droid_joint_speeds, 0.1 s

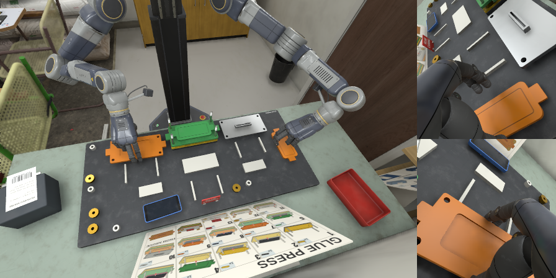R joints 68 51 -91 114 28 -75 41, 474 -215 37, 2 0 -100, 100 1 2, 87, tips 15 -2 125, 23 101 126, 6 100 125, -10 40 64, -21 39 57. L joints 39 74 -64 30 97 -97 -101, 575 339 52, 0 -1 -100, 1 100 -1, 70, tips 15 -5 124, 24 -89 126, 6 -89 125, -10 -40 66, -21 -39 60. Torso joints 545. Base. Camera 870 -79 654, -51 18 -84, 25 97 5

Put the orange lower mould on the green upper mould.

[-0.28, 0.31, 0.57, 0.19, 0.44, -0.49, 0.03, 0.25, 0.000, 0.000, 0.000, 0.000, 0.000, 0.000, 0.000, 0.000, 0.000, 0.000, 0.000, -0.013, 0.000, 0.000, 0.000, 0.00, 0.00, 0.00, 0.00, 0.00, 0.00, 0.00, 0.28, 0.000, 0.000, 0.000, 0.000, 0.000, 0.000, 0.000, 0.000, 0.000, 0.000, 0.000, 0.000, 0.000, 0.000, 0.000, -0.001, 0.000, 0.000, 0.00]
